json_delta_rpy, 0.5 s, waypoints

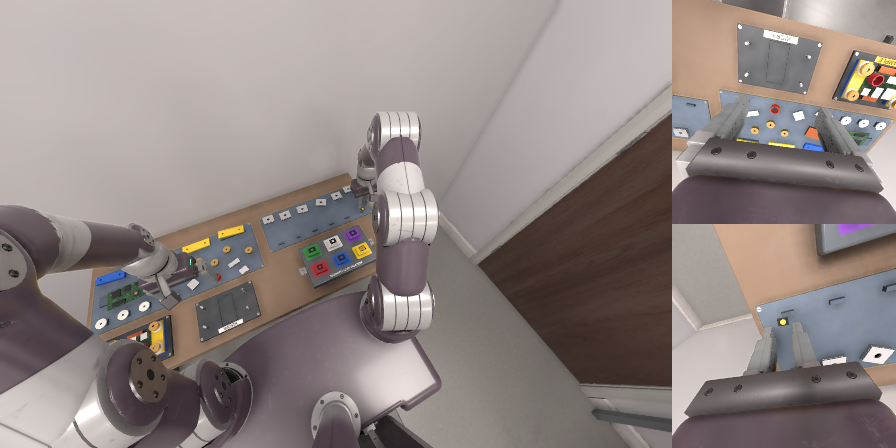R 468 -367 36, 0 0 -100, 8 100 0, 25. L 332 218 164, 0 0 -100, 0 100 0, 94. Base. Camera 6 -31 743, 49 -24 -84, -43 -90 0

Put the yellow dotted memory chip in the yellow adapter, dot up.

{"right": {"position": {"x": -0.3, "y": 0.6, "z": -20.6}, "rotation": {"roll": -0.1, "pitch": -0.2, "yaw": -0.9}}, "left": {"position": {"x": 0.0, "y": 0.1, "z": 0.0}}}
